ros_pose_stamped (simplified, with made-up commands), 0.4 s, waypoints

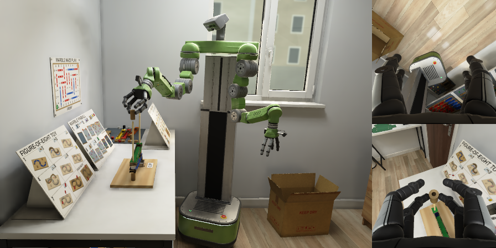R 850 -235 1135, 82 -4 -57, -5 -100 0, 36, tips 18 -26 147, 18 26 146, -18 16 149, -18 -17 149. L 246 397 829, 0 0 -100, 91 -41 0, 126, tips 18 74 147, 18 -74 147, -18 -74 147, -18 74 147. Base. Camera 1961 365 1350, -93 -28 -22, -30 95 4
right_pose: {position: {x: 0.8500, y: -0.2346, z: 1.1349}, orientation: {x: 0.887, y: -0.024, z: 0.461, w: 0.012}}
right_gripper: {position: 0.0359}
right_thumb: {thumb_x: 0.0182, thumb_y: -0.0261, thumb_z: 0.1468}
right_index: {index_x: 0.0184, index_y: 0.0258, index_z: 0.1464}
right_middle: {middle_x: -0.0184, middle_y: 0.0158, middle_z: 0.1488}
right_ring: {ring_x: -0.0184, ring_y: -0.0169, ring_z: 0.1486}
left_pose: {position: {x: 0.2462, y: 0.3975, z: 0.8293}, orientation: {x: -0.838, y: -0.545, z: 0.000, w: 0.000}}
left_gripper: {position: 0.1261}
left_thumb: {thumb_x: 0.0184, thumb_y: 0.0740, thumb_z: 0.1466}
left_index: {index_x: 0.0184, index_y: -0.0741, index_z: 0.1465}
left_middle: {middle_x: -0.0184, middle_y: -0.0741, middle_z: 0.1465}
left_ring: {ring_x: -0.0184, ring_y: 0.0741, ring_z: 0.1465}
base: {forward: 0.0000, left: 0.0000, turn_left: 0.000}

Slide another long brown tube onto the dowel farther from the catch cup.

right_pose: {position: {x: 0.8490, y: -0.2340, z: 1.1262}, orientation: {x: 0.887, y: -0.024, z: 0.461, w: 0.012}}
right_gripper: {position: 0.0361}
right_thumb: {thumb_x: 0.0182, thumb_y: -0.0262, thumb_z: 0.1468}
right_index: {index_x: 0.0184, index_y: 0.0256, index_z: 0.1466}
right_middle: {middle_x: -0.0184, middle_y: 0.0045, middle_z: 0.1453}
right_ring: {ring_x: -0.0184, ring_y: -0.0061, ring_z: 0.1448}
left_pose: {position: {x: 0.2462, y: 0.3975, z: 0.8292}, orientation: {x: -0.838, y: -0.545, z: 0.000, w: 0.000}}
